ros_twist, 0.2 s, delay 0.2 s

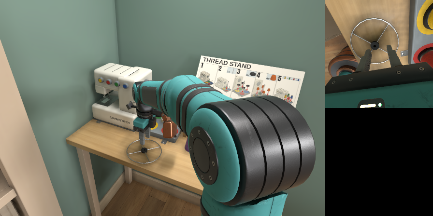R 485 -482 62, 0 0 -100, -1 -100 0, 41. Base. Camera 164 133 632, 32 -80 -51, -92 -39 4

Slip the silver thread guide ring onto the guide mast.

twist: {linear: {x: -0.002, y: 0.001, z: -0.005}, angular: {x: 0.00, y: 0.00, z: 0.00}}
gripper: {position: 0.041}
cmd_vel: {linear: {x: 0.000, y: 0.000}, angular: {z: 0.00}}
